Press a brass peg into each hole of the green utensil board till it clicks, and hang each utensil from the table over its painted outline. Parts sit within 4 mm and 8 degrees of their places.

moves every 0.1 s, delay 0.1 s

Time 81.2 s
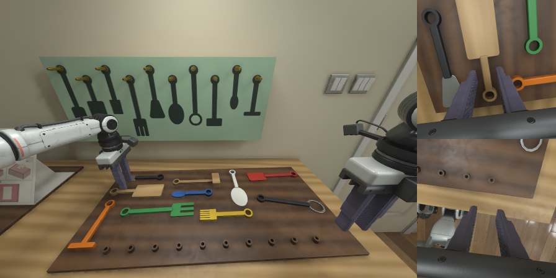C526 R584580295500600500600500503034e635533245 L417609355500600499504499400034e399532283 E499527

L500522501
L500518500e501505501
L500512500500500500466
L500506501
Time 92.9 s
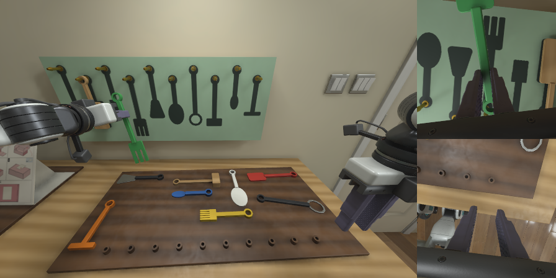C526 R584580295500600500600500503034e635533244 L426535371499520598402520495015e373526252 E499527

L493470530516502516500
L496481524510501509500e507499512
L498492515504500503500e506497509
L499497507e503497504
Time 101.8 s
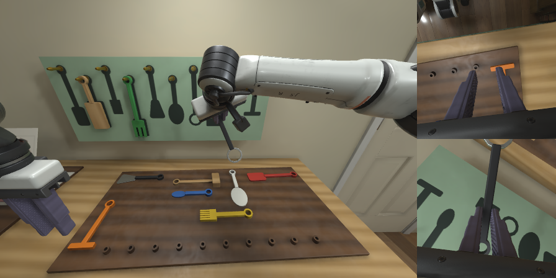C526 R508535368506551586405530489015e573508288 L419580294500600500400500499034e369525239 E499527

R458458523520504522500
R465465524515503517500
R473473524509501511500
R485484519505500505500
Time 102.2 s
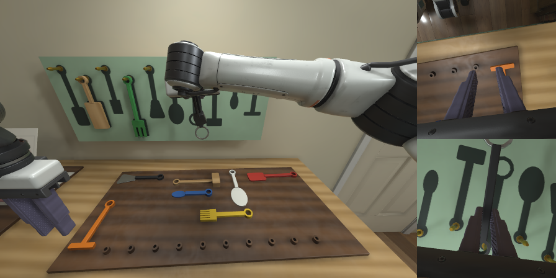C526 R491518378500529596400503499015e559509290 L419580294500600500400500499034e369525239 E499527

R495494513502500502500
hold
hold
hold
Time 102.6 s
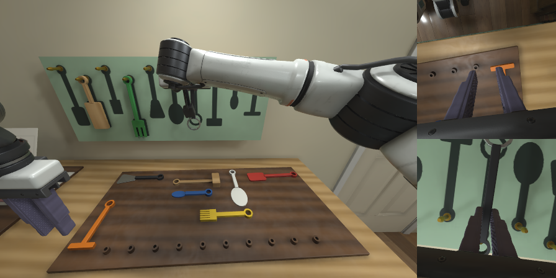C526 R488515383499526597400500499015e557510290 L419580294500600500400500499034e369525239 E499527

hold
hold
R501500512502500499500
R501500523503500499500
R500501526
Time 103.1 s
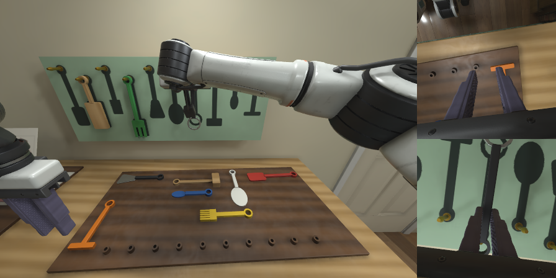C526 R488515385500525597400501499015e556511290 L419580294500600500400500499034e369525239 E499527

R500500524
R500502517
R500504510
R499503505
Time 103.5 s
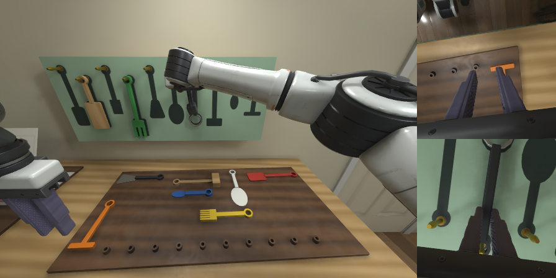C526 R488516396500524597400501499015e551514291 L419580294500600500400500499034e369525239 E499527

hold
R500501500
hold
R500501500500500500519
hold
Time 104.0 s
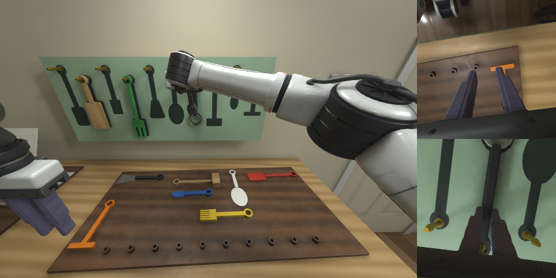C526 R488516396499523597400501499015e551514291 L419580294500600500400500499034e369525239 E499527

hold
hold
R501499497 L500500500500499500500
R501499486e509492498 L500500500500495500500
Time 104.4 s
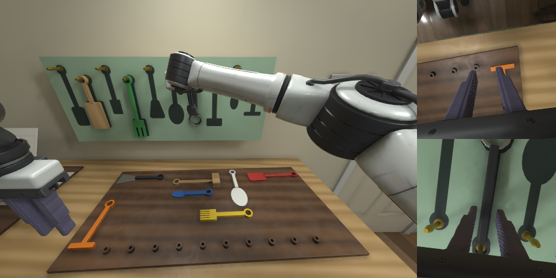C526 R488517396500523597400501499034e551515291 L419580294500600500400500499034e369525239 E499527

R502501474 L500500500500490500500
R511507465497500500500 L500499500500485500500
R522514461494500500500 L500500500500482500500
R531519461490500500500 L501500500500482500500
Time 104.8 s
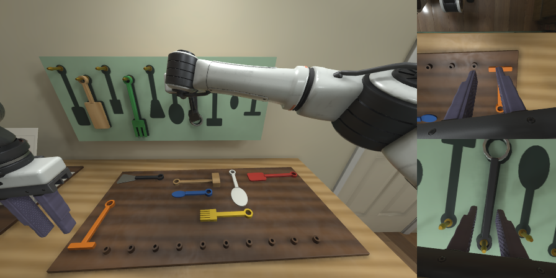C526 R491519384499526597400501499034e559511291 L419580294500600500402500481034e369525239 E499527

R535523462486500500500 L500500500500482500500
R536525464484501500500 L500500500500482500500
R536526465483501500500 L500500500500482500500
R537526465482500499500e535501491 L500500500500482500500
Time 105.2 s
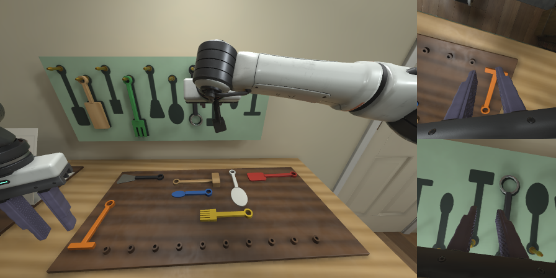C526 R506529367499544590400500499034e577510289 L419580294500600500411500455034e369525239 E499527

R538527465482500499500e535502489 L500500500500482500500
R537526465482500500500e533504489 L500500500500482500500e501495499
R537526465482501500500 L500500500500482500500
R538526465482501499500 L500500500500482500500
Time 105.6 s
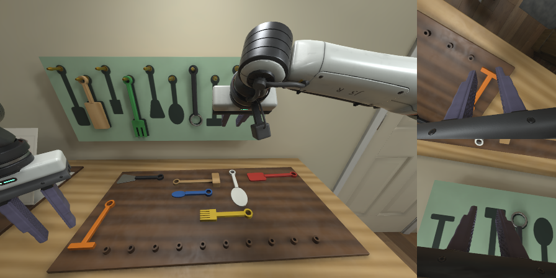C526 R523540352499565576400500499034e593512284 L419580294500600500427501432034e369524239 E499527

R538527465482500499500 L500500500500482500500
R538526465482500500500 L500500500500482500500
R538525465482500500500 L500500500500482500500
R538525465482500500500 L500500500500482500500
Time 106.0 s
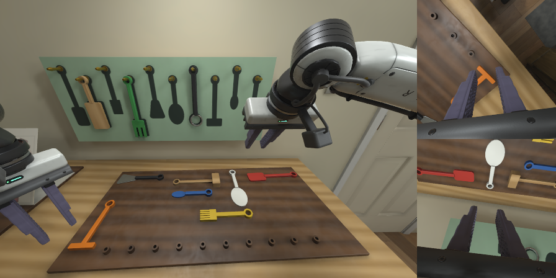C526 R539552336499582557400500499034e607517278 L419580294500600501449501414034e369524239 E499527

R538525465482500499500 L500500500500482500500
R538524465483500499500 L500500500500482500500
R538524465483501500500 L500500500499482500500
R539524465482501500500e523512476 L500500500499482500500e502495500
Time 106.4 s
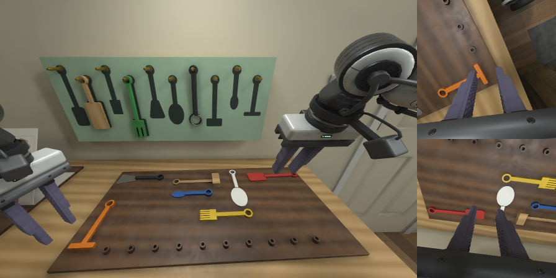C526 R558564318499595531400500499034e622525266 L419580294500600500478500402034e369524239 E499527

R539524465482500499500 L501500500500482501500
R538523465484500499500 L500500500500482501500
R537523466485500499500 L500500500500482500500
R534520470488500500500 L500500500500482500500
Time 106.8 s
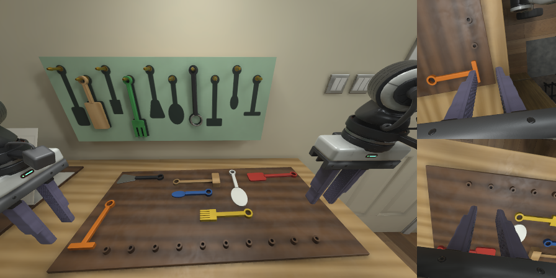C526 R575574303500600507400500499034e631531254 L419580294500600500506500400034e369523239 E499527

R529517475493500500500 L500500500500483500500
R519511484497500499500 L500500500500486500500
R510506492 L500500500500490500500
L499500500500494500500
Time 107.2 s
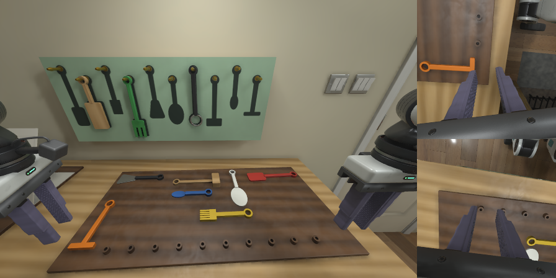C526 R584580295500600500400500499034e635535245 L419580294500600500528500404034e369523239 E499527

hold
R500500500 L500500500
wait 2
B500500490
B500500473
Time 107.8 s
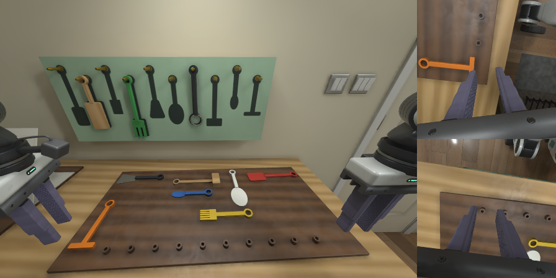C526 R584580295500600500400500499034e635535245 L419580294500600500530500404034e369523239 E499527

R501500500 L501500500 B500500456
B500500445
R501500499 L501500501 B500500441
B500500445
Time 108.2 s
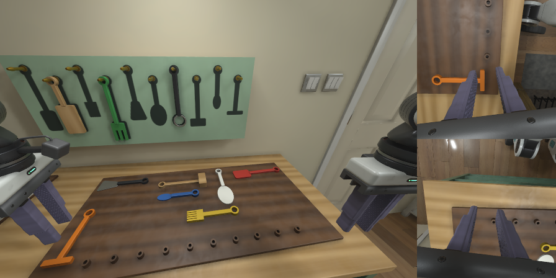C526 R584580295500600500400500499034e635535245 L419580294500600500529500404034e369523239 E499527

B500500456
B500500472
R499499501 L499500499
R498500501
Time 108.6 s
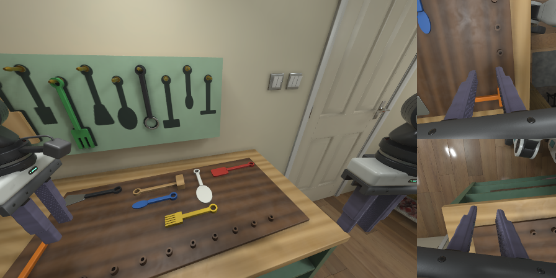C526 R584580295500600500400500499034e635535245 L419580294500600500529500404034e369523239 E499527

L499500499
R500500500
hold
hold
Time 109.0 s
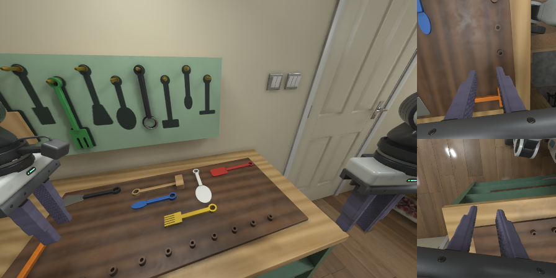C526 R584580295500600500400500499034e635535245 L419580294500600500530500404034e369523239 E499527

hold
E512501
E535504
E558507
E565508
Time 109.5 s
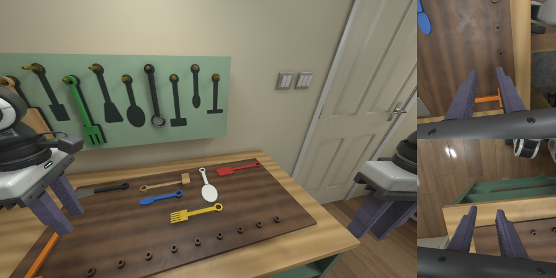C527 R592579285500600500401500511034e637535229 L428580303500600500518500402034e372523254 E506528

E549506
hold
hold
hold
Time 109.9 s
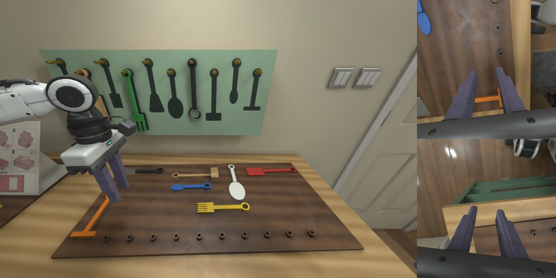C528 R600579269500600500404500527034e636534207 L442579314500600500502500400034e378522275 E516529

hold
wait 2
L505498509
L511498520500500499500
L518502531500500497500
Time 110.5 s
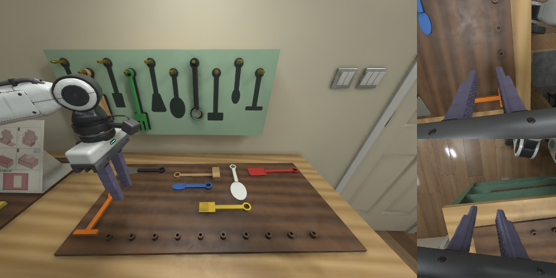C528 R601579269500600500404500527034e636534207 L444579318500600500501500400034e381520279 E516529

L522508538500500495500
L524512541501500494500e522492522
L525514542501500494500e523494522
L525515542501500494500e524498523
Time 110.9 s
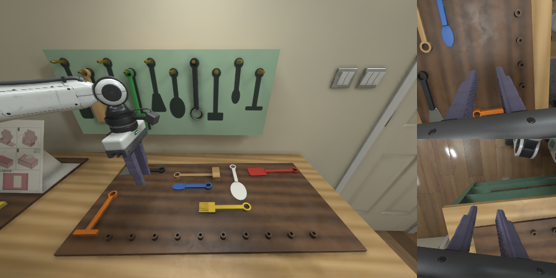C528 R601579269500600500404500527034e636534206 L452582332506600500501500400034e389517286 E516529

L525516541501500493500e524503523
L525517541501500493500e525506522
L524519540501500494500e527509522
L524520539501500494500e528512522
